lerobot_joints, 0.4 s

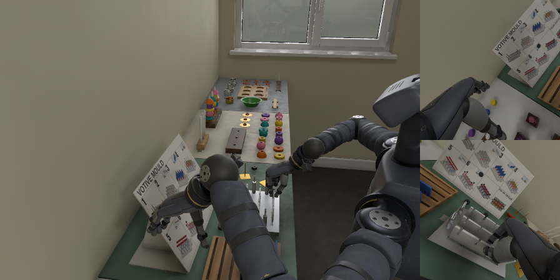R joints 76 59 -82 138 46 -73 65, 444 -147 88, 8 3 -100, 95 32 8, 0, tips 15 38 125, 16 53 126, 7 44 66, -10 42 58, -22 41 53. L joints 96 85 -63 116 86 -87 30, 450 399 277, 0 0 -100, -100 0 0, 96, tips 15 12 123, 21 -106 124, 4 -106 125, -13 -107 122, -28 -104 102. Torso joints 603. Base. Camera 42 937 813, 48 -78 -41, -85 -52 -1
{"right_j1.pos": 76.0, "right_j2.pos": 59.1, "right_j3.pos": -81.7, "right_j4.pos": 138.0, "right_j5.pos": 45.5, "right_j6.pos": -72.6, "right_j7.pos": 64.6, "right_grip.pos": 0, "right_thumb_x.pos": 14.9, "right_thumb_y.pos": 37.8, "right_thumb_z.pos": 124.6, "right_index_x.pos": 16.2, "right_index_y.pos": 53.4, "right_index_z.pos": 126.2, "right_middle_x.pos": 6.5, "right_middle_y.pos": 43.8, "right_middle_z.pos": 65.8, "right_ring_x.pos": -10.1, "right_ring_y.pos": 41.8, "right_ring_z.pos": 58.3, "right_little_x.pos": -21.7, "right_little_y.pos": 40.8, "right_little_z.pos": 53.2, "left_j1.pos": 95.8, "left_j2.pos": 85.2, "left_j3.pos": -63.0, "left_j4.pos": 115.8, "left_j5.pos": 86.0, "left_j6.pos": -87.5, "left_j7.pos": 30.1, "left_grip.pos": 100, "left_thumb_x.pos": 15.1, "left_thumb_y.pos": 12.0, "left_thumb_z.pos": 123.1, "left_index_x.pos": 21.1, "left_index_y.pos": -105.7, "left_index_z.pos": 124.2, "left_middle_x.pos": 4.0, "left_middle_y.pos": -106.2, "left_middle_z.pos": 125.3, "left_ring_x.pos": -12.5, "left_ring_y.pos": -106.9, "left_ring_z.pos": 121.5, "left_little_x.pos": -28.1, "left_little_y.pos": -104.4, "left_little_z.pos": 102.2, "t1.pos": 602.8, "forward.pos": 0.0, "left.pos": 0.0, "turn_left.pos": 0.0}

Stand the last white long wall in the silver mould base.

{"right_j1.pos": 74.3, "right_j2.pos": 58.6, "right_j3.pos": -82.8, "right_j4.pos": 137.7, "right_j5.pos": 42.4, "right_j6.pos": -72.3, "right_j7.pos": 65.1, "right_grip.pos": 0, "right_thumb_x.pos": 15.9, "right_thumb_y.pos": 44.8, "right_thumb_z.pos": 122.5, "right_index_x.pos": 17.4, "right_index_y.pos": 45.5, "right_index_z.pos": 123.4, "right_middle_x.pos": 6.5, "right_middle_y.pos": 43.8, "right_middle_z.pos": 65.7, "right_ring_x.pos": -10.5, "right_ring_y.pos": 41.3, "right_ring_z.pos": 58.9, "right_little_x.pos": -21.3, "right_little_y.pos": 40.8, "right_little_z.pos": 53.2, "left_j1.pos": 95.8, "left_j2.pos": 85.2, "left_j3.pos": -63.0, "left_j4.pos": 115.8, "left_j5.pos": 86.1, "left_j6.pos": -87.5, "left_j7.pos": 30.1, "left_grip.pos": 100, "left_thumb_x.pos": 15.1, "left_thumb_y.pos": 12.0, "left_thumb_z.pos": 123.1, "left_index_x.pos": 21.1, "left_index_y.pos": -105.7, "left_index_z.pos": 124.2, "left_middle_x.pos": 4.0, "left_middle_y.pos": -106.2, "left_middle_z.pos": 125.3, "left_ring_x.pos": -12.5, "left_ring_y.pos": -106.9, "left_ring_z.pos": 121.5, "left_little_x.pos": -28.1, "left_little_y.pos": -104.4, "left_little_z.pos": 102.2, "t1.pos": 602.8, "forward.pos": 0.0, "left.pos": 0.0, "turn_left.pos": 0.0}
